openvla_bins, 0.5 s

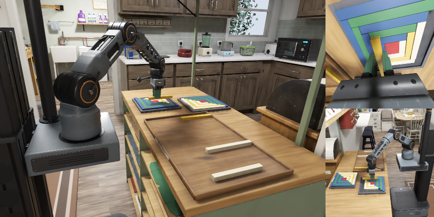R -36 -79 1243, -2 94 34, -32 -33 89, 17. Base. Camera 435, 2 -94 -35

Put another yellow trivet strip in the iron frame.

90 106 199 128 128 128 0 128 128 128
